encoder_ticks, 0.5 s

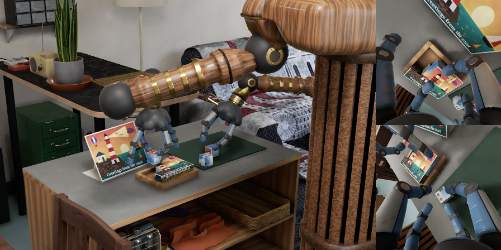R joints 33 56 -95 110 70 -59 158, 529 168 96, -6 64 -77, 8 -76 -64, 50, tips 0 -35 179, 35 0 179, 0 35 179, -35 0 179. L joints 79 75 -103 120 71 -86 -119, 536 405 94, 0 0 -100, 95 30 0, 33, tips 0 25 163, 115 0 177, 0 -28 163, -116 0 177. Torso joints 424. Base. Camera -1192 1175 857, 84 -44 -33, -47 -88 0
2425,2682,965,3300,2840,1374,3841,50,0,-35,179,35,0,179,0,35,179,-35,0,179,2945,2907,875,3408,2853,1071,691,33,0,25,163,115,0,177,0,-28,163,-116,0,177,424,0,0,2048

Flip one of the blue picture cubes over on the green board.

2433,2659,937,3269,2833,1402,3816,48,0,-33,179,31,0,179,0,33,178,-32,0,179,2937,2899,863,3392,2843,1076,682,18,0,19,159,115,0,176,0,-19,158,-115,0,177,425,0,0,2048
